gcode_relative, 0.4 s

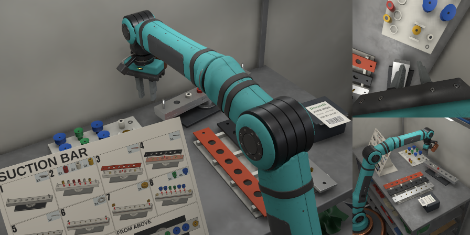R 830 -116 124, 0 -1 -100, 92 40 -1, 31. Base. Camera -110 515 849, 64 -50 -59, -64 -76 -4

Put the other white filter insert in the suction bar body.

G91 G1 X36.2 Y52.6 Z-44.8 A0.2 B0.3 C-7.5 S31.2
